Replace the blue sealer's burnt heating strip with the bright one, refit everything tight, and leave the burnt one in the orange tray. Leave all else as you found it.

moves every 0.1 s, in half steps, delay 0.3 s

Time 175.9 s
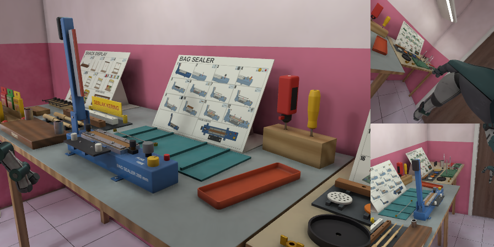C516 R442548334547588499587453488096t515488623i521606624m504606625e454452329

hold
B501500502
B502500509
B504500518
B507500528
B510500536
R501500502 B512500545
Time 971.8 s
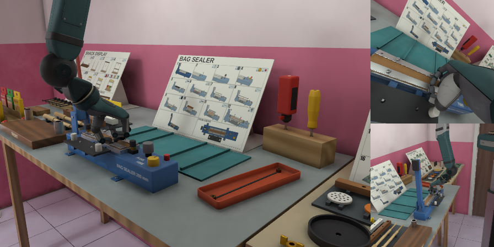C516 R452570445496599512588498548000t517536606i520555608m506543570e445433433

Rt499498500i501504500
Rt494499500i505501500
Rt490501500i508498500
Rt490502500i507496500
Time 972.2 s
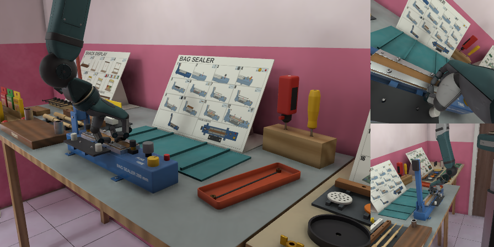C516 R452571446496599512588498548002t519534605i519559608m506543570e445433433

Rt495503500i503496500
Rt502506499i499494498
Rt506508498i496492497
Rt507507498i496493497
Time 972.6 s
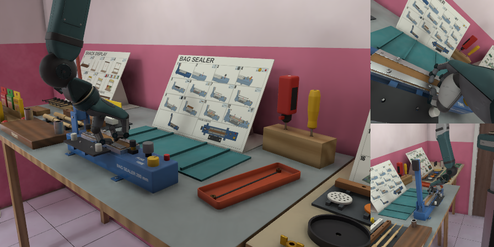C516 R452571445496599512588498548000t509535605i527557608m506543570e445433433

hold
Rt505505498
Rt506505498
Rt506505497i496494496
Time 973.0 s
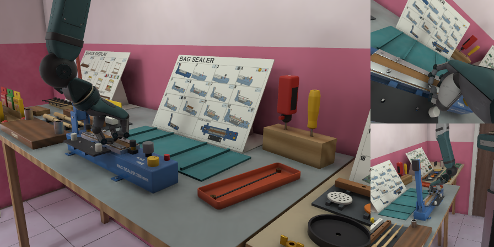C516 R452570445496599512588498548000t512539606i525553608m506543570e445433433

Rt507505497
Rt507505496i496494496
Rt507507496
hold
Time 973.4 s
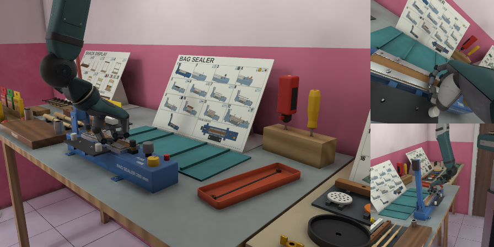C516 R452570445496599512588498548000t513538606i523554608m506543570e445433433

Rt503500499i499500500
Rt502499499i499503500
Rt502497499i499505500
Rt500497500i500505500
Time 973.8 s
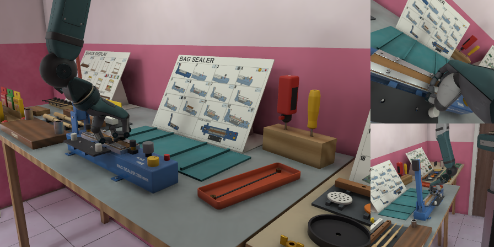C516 R452570445496599512588498548000t517536606i519555608m506543570e445433433

Rt496498500i503502500
Rt492500500i507499500
Rt490502500i508497500
Rt493503500i506496500
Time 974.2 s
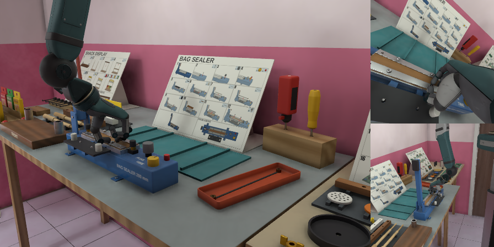C516 R452571446496599512588498548003t519534606i518559608m506543570e445433433

Rt499505500i501495499
Rt504508498i497492497
Rt506509498i495491497
Rt506505499i496494498
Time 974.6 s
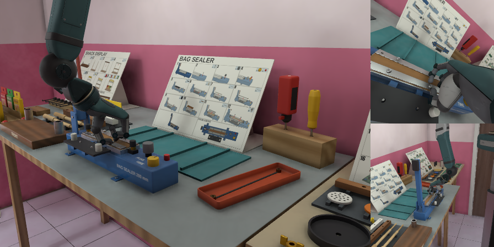C516 R452571446496599512588498548000t509535606i527556608m506543570e445433433

Rt506505498
Ri496495496
Rt507505496
hold
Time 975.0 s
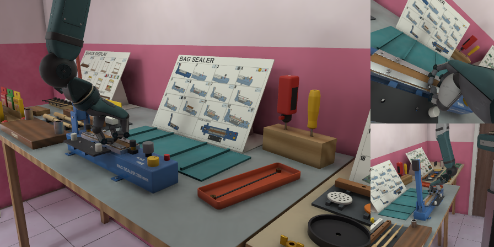C516 R452570445496599512588498548000t511538607i525553609m506543570e445433433

Rt506506496i497494496
Rt506507496
hold
hold
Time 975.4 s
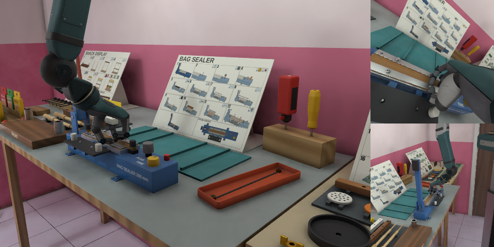C516 R452570446496599512588498548000t515536607i522554608m506543570e445433433

Rt502499499i500501500
Rt502498499i500505500
Rt501497499
Rt497498500i502504500
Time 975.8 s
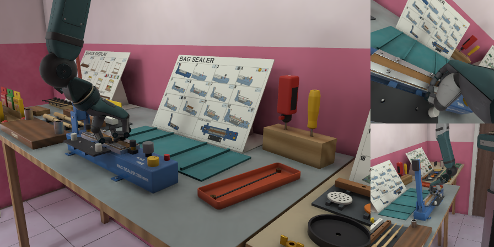C516 R452570445496599512588498548000t518536606i519554608m506543570e445433433

Rt493499500i506500500
Rt490501500i508497499
Rt491502500i507497500
Rt496504500i502496500
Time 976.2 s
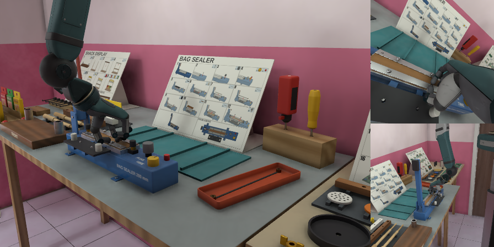C516 R452571446496599512588498548002t518534605i520559608m506543570e445433433

Rt502507499i498493499
Rt506509498i495491497
Rt507506498
hold
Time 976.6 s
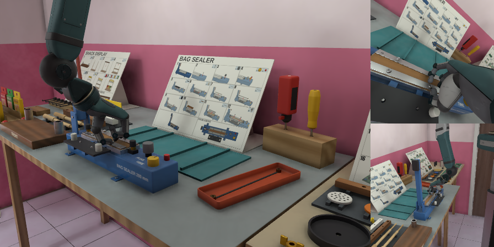C516 R452571446496599512588498548000t510537605i526554608m506543570e445433433

Ri496495496
Rt507505497
hold
Rt507506496i497494496
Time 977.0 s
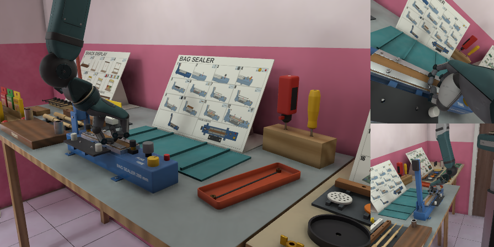C516 R452570445496599512588498548000t511538606i525553608m506543570e445433433

Rt507507496i497494496
hold
hold
Rt503500499i499500500
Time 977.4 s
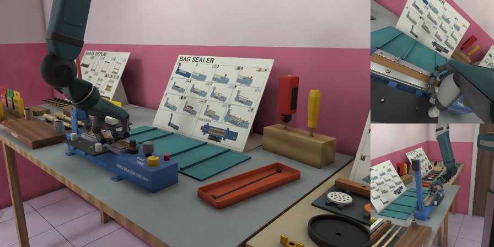C516 R452570445496599512588498548000t516536607i521554608m506543570e445433433

Rt502498499i499503500
Rt502497499i499505500
Rt499497499i500505499
Rt495499500i504502500
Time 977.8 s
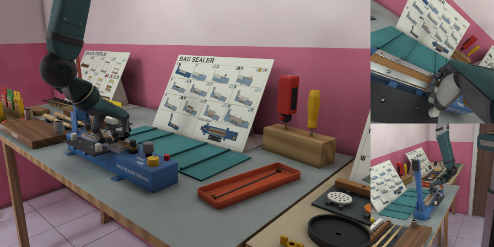C516 R452570446496599512588498548000t518536606i519555608m506543570e445433433

Rt491501500i508499500
Rt490502500i508496500
Rt494503500i505496500
Rt500505500i500494499
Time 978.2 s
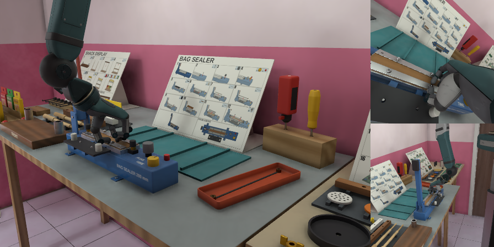C516 R452571445496599512588498548002t515534605i522559608m506543570e445433433

Rt505508498i496492497
Rt506508498i495492497
Rt506505498
hold
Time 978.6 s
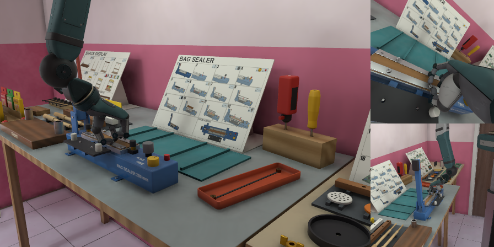C516 R452571445496599512588498548000t511538605i526553607m506543570e445433433

Rt506505497
Rt506506497i496495496
Rt506506496
Rt506506496
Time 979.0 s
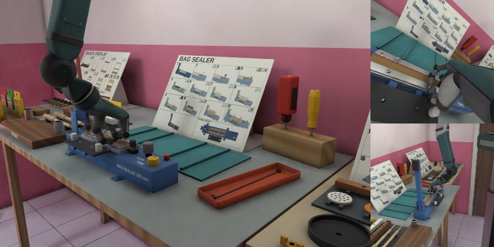C516 R452570445496599512588498548000t513537607i525553608m506543570e445433433

Rt506507495i498494496
hold
hold
Rt501499499i499502499
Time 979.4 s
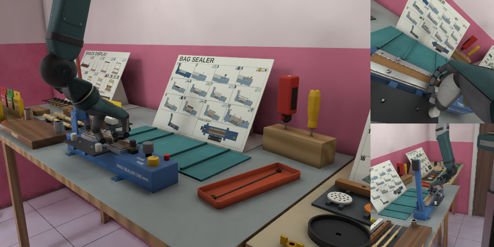C516 R452570446496599512588498548000t516536607i521555608m506543570e445433433

Rt502497499i499505500
Rt501497499
Rt497498500i503503500
Rt492500500i506499500
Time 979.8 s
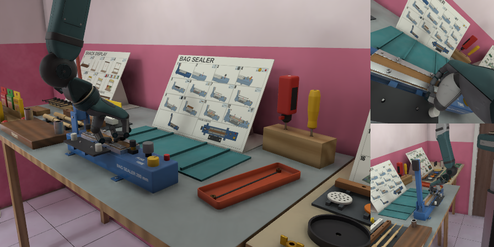C516 R452571445496599512588498548000t519536605i519556607m506543570e445433433

Rt490501501i509497500
Rt492502500i506496500
Rt497504500i502495499
Rt503507499i497493498
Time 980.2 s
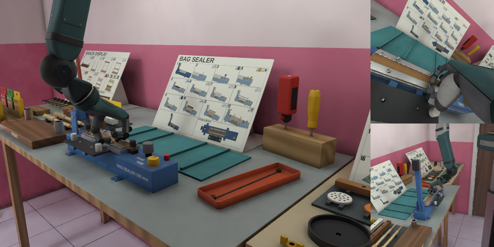C516 R452571445496599512588498548001t515534605i523558608m506543570e445433433

Rt506509498i495491497
Rt506506498
Rt506505498i496495497
hold
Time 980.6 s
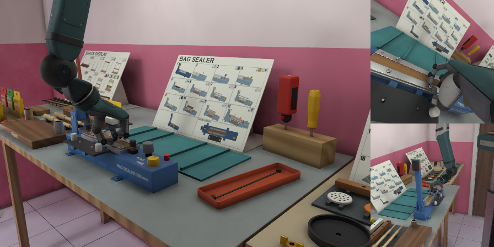C516 R452571445496599512588498548000t511539606i526553607m506543570e445433433

Rt507505497
Ri497494496
Rt507506496
Rt507507496i497494496
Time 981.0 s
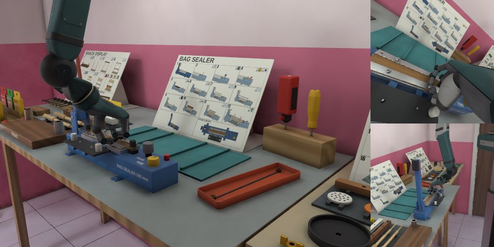C516 R452570445496599512588498548000t512538606i524554609m506543570e445433433

hold
hold
Rt503499499i500501500
Rt503498498i500504499
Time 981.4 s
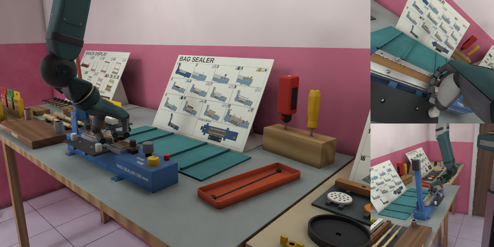C516 R452570446496599512588498548000t516536607i520555608m506543570e445433433

Rt502497499i499505500
Rt498498500i501504500
Rt494499500i505501500
Rt490501500i508498500
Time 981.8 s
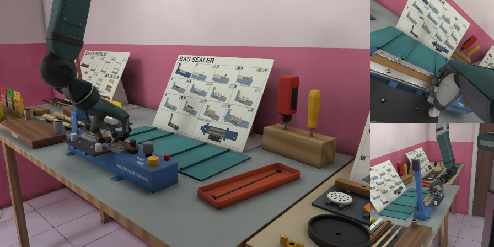C516 R452571446496599512588498548000t520535605i519557608m506543570e445433433

Rt490502500i507497500
Rt495503500i504496500
Rt501506499i499494498
Rt506508498i496491497
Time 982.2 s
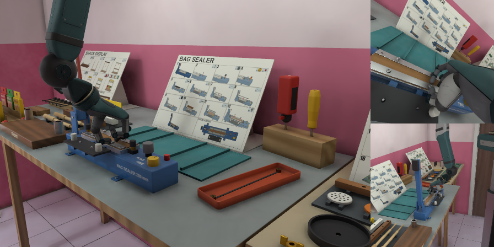C516 R452571445496599512588498548001t512535605i524558608m506543570e445433433

Rt507506498i495493497
hold
hold
Rt505505497
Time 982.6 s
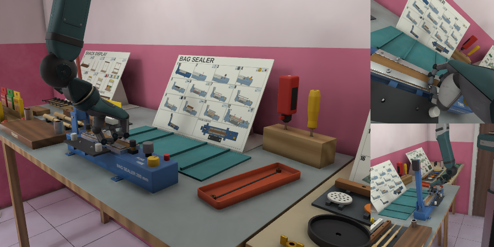C516 R452571446496599512588498548000t511538606i526552607m506543570e445433433

Rt506505497i497494496
Rt507505497
hold
Rt507507496i499494496
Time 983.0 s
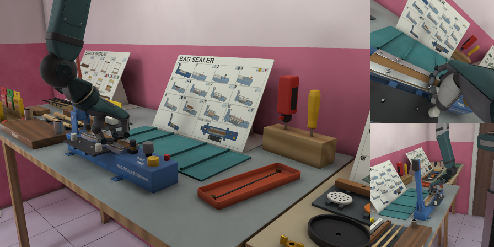C516 R452570446496599512588498548000t512538606i523554608m506543570e445433433

hold
Rt503500499i499500499
Rt502499499i499503500
Rt502497499i499505500
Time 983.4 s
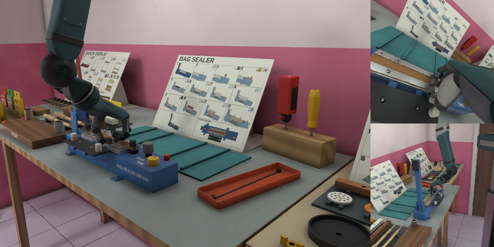C516 R452570445496599512588498548000t517536606i519555608m506543570e445433433

Rt500497499i500504500
Rt496498500i504502500
Rt491500500i507499499
Rt490502501i509497500
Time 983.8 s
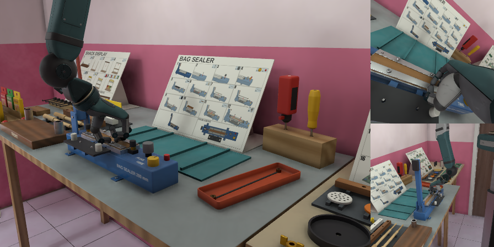C516 R452571446496599512588498548001t519535605i518558608m506543570e445433433

Rt493503500i505496500
Rt499505499i501495499
Rt504507498i496492497
Rt506508498i495491497
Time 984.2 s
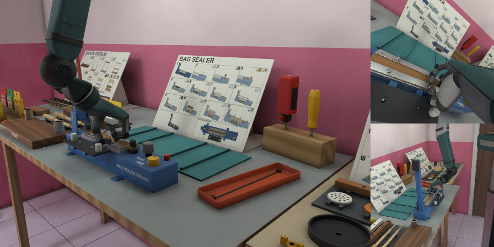C516 R452571445496599512588498548001t510535606i526557608m506543570e445433433

Rt506505499i496494498
hold
Ri496495496
Rt506505497
